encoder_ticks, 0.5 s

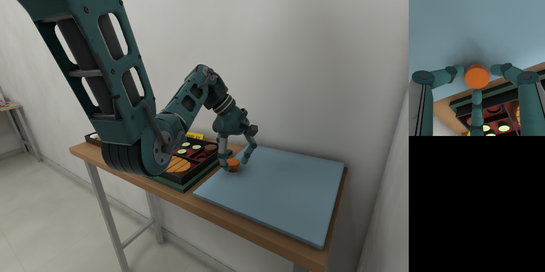R joints -16 6 105 -37 -93 -119, 436 31 40, 0 0 -100, -59 80 0, 51, tips 0 -34 153, 29 17 153, -29 17 152. Torso joints 778. Base. Camera -25 -260 345, 71 60 -38, 61 -78 -9
1869,2111,3242,1627,990,699,51,0,-34,153,29,17,153,-29,17,152,778,0,0,2048

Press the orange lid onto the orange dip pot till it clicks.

1867,2119,3272,1624,959,678,51,0,-34,153,29,17,153,-29,17,152,778,0,0,2048
